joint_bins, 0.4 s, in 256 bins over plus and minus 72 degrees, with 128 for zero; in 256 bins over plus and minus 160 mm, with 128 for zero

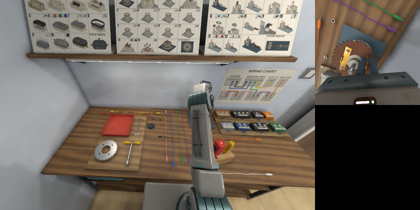R joints 1 64 -30 54 29 68 34, 724 -164 103, 0 -1 -100, 87 49 -1, 12. Torso joints 591. Base. Head 2 41. Camera 8 153 761, 75 3 -66, 4 -100 0

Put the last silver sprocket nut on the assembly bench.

133 126 141 128 115 126 53 0 128 128 128 128 128 128
